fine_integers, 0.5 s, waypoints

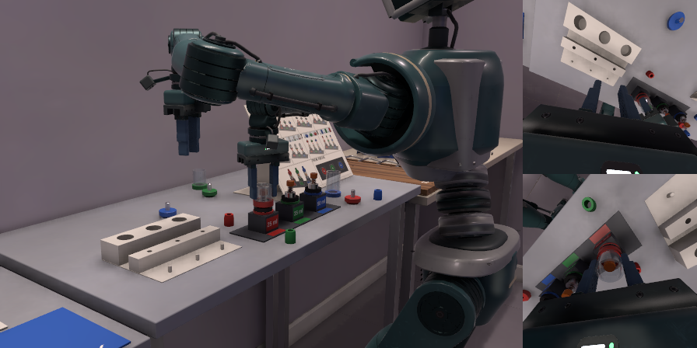R 361 141 94, 0 -1 -100, 44 90 -1, 40. L 420 320 217, 0 0 -100, 26 -97 0, 31. Base. Camera -346 1084 406, 59 -78 -22, -80 -60 0
36115,14132,9412,-7150,-30566,118,4001,42007,31988,21669,-31123,-4116,9,3147,0,0,0

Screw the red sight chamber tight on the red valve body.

36207,14202,9498,-18632,-25277,22,5501,42022,32002,21673,-31128,-4117,7,3147,17,9,2
